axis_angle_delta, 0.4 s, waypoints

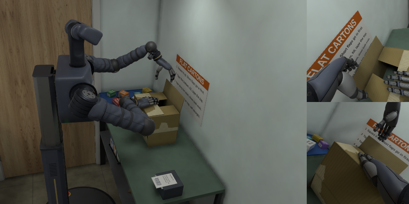R 449 189 173, 38 23 -90, 79 43 44, 29, tips 54 105 73, 27 144 96, 5 154 101, -18 144 97, -40 122 86. L 577 261 360, 0 0 -100, -91 41 0, 81, tips 15 1 125, 21 -95 125, 4 -95 125, -12 -96 121, -27 -94 107. Base. Camera 71 -1348 1153, 23 83 -50, 97 -22 8

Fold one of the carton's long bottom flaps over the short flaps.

right position: 0.1 -0.1 -1.4; rotation: -0.74 0.67 -0.07 1.8; gripper: 2.8; thumb: 0.0 -0.1 0.2; index: 0.0 -0.4 0.4; middle: 0.0 -0.1 0.2; ring: 0.0 0.0 0.0; little: 0.1 -0.2 0.3
left position: 1.7 3.0 -0.5; rotation: 0.00 0.02 1.00 16.6; gripper: 8.1; thumb: 0.0 0.0 0.0; index: 0.0 0.1 0.0; middle: 0.0 0.0 0.0; ring: 0.0 0.0 0.0; little: 0.0 -0.2 0.0
base: 0.0 0.0 0.0
